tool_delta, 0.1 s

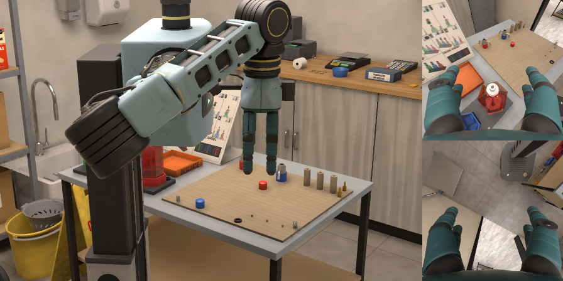R 79 354 947, 0 100 0, 10 0 99, 112, tips 19 -66 131, 19 66 131, -19 66 131, -19 -66 131. L -210 602 1920, 80 57 19, 22 2 -98, 112, tips 18 64 132, 19 -64 132, -19 -64 132, -19 64 131. Base. Camera 839, 0 33 94, 100 1 0

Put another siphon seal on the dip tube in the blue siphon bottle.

R500500500i500500500m500500500r500500500 L506501491500499500480t500489499i500510500m500510500r500490500 B500500500
